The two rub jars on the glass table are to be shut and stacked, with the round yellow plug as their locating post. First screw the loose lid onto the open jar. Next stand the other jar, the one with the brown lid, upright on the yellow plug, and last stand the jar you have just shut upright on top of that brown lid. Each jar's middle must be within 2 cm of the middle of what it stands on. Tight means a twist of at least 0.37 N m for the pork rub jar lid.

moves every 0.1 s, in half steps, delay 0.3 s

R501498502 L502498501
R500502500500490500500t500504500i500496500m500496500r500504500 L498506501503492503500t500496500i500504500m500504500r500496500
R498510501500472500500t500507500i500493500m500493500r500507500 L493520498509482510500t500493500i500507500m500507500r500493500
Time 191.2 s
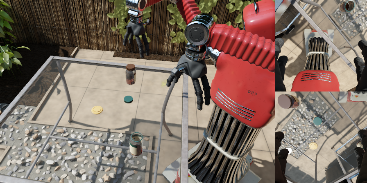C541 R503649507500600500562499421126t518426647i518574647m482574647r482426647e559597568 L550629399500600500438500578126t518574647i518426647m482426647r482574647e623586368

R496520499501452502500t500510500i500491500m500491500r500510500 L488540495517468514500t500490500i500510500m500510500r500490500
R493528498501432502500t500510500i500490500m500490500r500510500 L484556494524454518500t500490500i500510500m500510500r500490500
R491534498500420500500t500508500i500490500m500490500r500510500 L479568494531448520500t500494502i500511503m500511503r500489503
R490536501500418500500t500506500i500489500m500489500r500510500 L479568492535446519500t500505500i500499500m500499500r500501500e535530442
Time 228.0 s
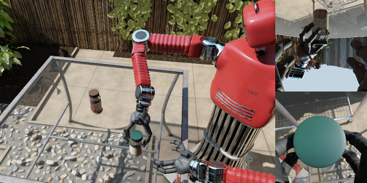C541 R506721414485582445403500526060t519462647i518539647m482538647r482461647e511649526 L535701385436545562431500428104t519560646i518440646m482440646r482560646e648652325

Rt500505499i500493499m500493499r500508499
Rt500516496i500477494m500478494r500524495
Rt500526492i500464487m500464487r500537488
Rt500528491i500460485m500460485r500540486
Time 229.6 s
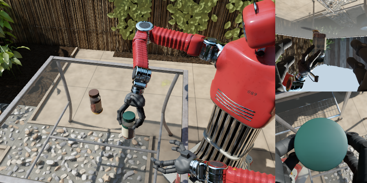C541 R494699428475582449410500544050t519468646i518534646m482533646r482466646e515641540 L535702385436545562431500428104t519560646i518440646m482440646r482560646e648652324

R445454567500528500500
R445454569500528500500
R447452566502528499500
R445454569502528499500
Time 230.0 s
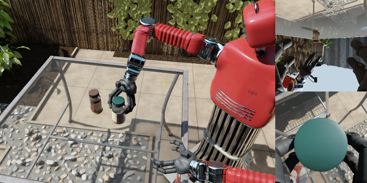C541 R481689443465583455421500562050t519468646i518534646m482533646r482466646e520640550 L535702385436545562431500428104t519560646i518440646m482440646r482560646e648652325

R442458570500528500500
R442466572500530500500
R442474572502530499500
R440482572502530499500
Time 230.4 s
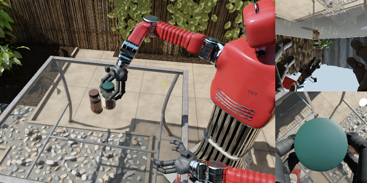C541 R469680458457583464436501577050t519468646i518533646m482533646r482466646e524640555 L535701385436545562431500428104t519560646i518440646m482440646r482560646e648652325

R442494570500530500500e507498510 Le500502500
R442502572500530500500e509498510
R453512558500524500500
R467524543502518499500
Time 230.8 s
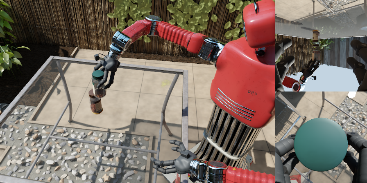C541 R455677474451584475455501589050t519468646i518533646m482533646r482466646e526640558 L535701385436545562431500428104t519560646i518440646m482440646r482560646e648652325

R480524525
R493516512501504502500
R499506504
hold
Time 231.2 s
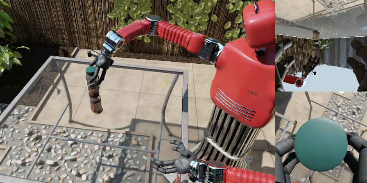C541 R447682484449584482468500595050t519468646i518533646m482533646r482466646e527641559 L535701385436545562431500428104t519560646i518440646m482440646r482560646e648652325

hold
hold
hold
R501500502
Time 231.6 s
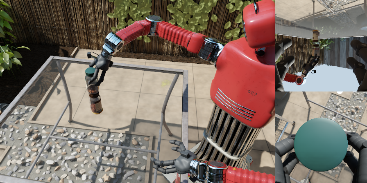C541 R446683484448584483469500595050t519468646i518533646m482533646r482466646e527642560 L535701385436545562431500428104t519560646i518440646m482440646r482560646e648652325

R501506502
R502508501
R502508501
R502506501
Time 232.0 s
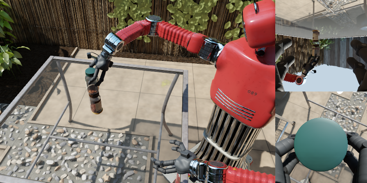C541 R446684484448584483469500595050t519468646i518533646m482533646r482466646e527642560 L535701385436545562431500428104t519560646i518440646m482440646r482560646e648652325

R502506499
R501496502
hold
hold
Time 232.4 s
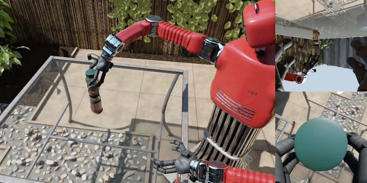C541 R447685484448583483469500595050t519468646i518534646m482533646r482466646e527642560 L535701385436545562431500428104t519560646i518440646m482440646r482560646e648652325

hold
hold
hold
R502498499t500514497i500480496m500479495r500521495
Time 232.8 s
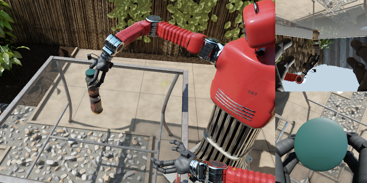C541 R447685485448584483469500595050t519468646i518533646m482533646r482466646e527642560 L535701385436545562431500428104t519560646i518440646m482440646r482560646e648652325

Rt500501500i500499500m500499500r500501500
Rt500499500i500501500m500501500r500499500
hold
Rt500499500
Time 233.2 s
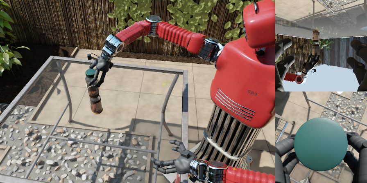C541 R447685484448584483469500595052t519467646i518535646m482534646r482465646e527642560 L535701385436545562431500428104t519560646i518440646m482440646r482560646e648652325

Ri500499500m500501500r500499500
Rt500495500i500504500m500504500r500496500
Rt499491500i500509500m500509500r500491500
Rt499488500i500513500m500511500r500488500
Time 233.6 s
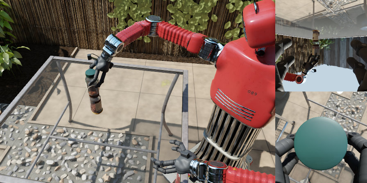C541 R447685484448584483469500595055t519465646i518536646m482536646r482463646e527642560 L535701385436545562431500428104t519560646i518440646m482440646r482560646e648652325

Rt500492500i500508500m500508500r500493500
Rm500504500
hold
R507486504
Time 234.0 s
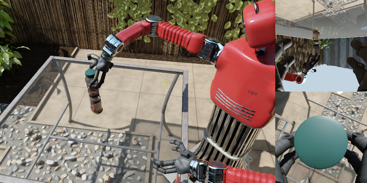C541 R447685484448584483469500595078t518453646i518547646m482546646r482453646e527642560 L535701385436545562431500428104t519560646i518440646m482440646r482560646e648652325

R519468507
R533446511
R546424515
R553414517
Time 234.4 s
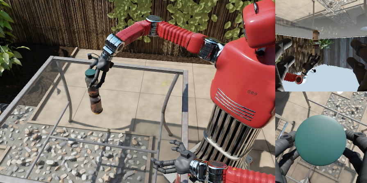C541 R447684485448584483469500595079t519453646i518547646m482547646r482453646e527642560 L535702385436545562431500428104t519560646i518440646m482440646r482560646e648652325

R554410519
R552414520
R551416518
R542432515
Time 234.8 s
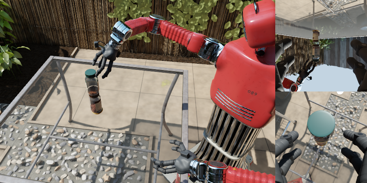C541 R459665489448583482468500595079t519453646i518547646m482547646r482453646e532641565 L535701385436545562431500428104t519560646i518440646m482440646r482560646e648652325

R528454510499502498500
R516472506
hold
hold
